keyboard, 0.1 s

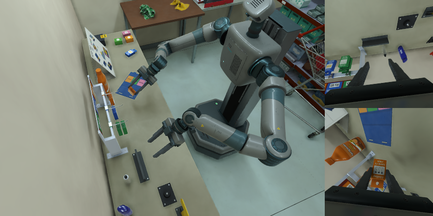R -197 949 822, -70 65 -29, 68 48 -55, 49. L -47 866 376, -66 71 -25, 35 0 -94, 72. Base. Camera 1093, 0 81 58, 100 0 0

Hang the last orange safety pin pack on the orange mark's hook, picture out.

R> a5 r2 s4 k5 e4 l1 x4
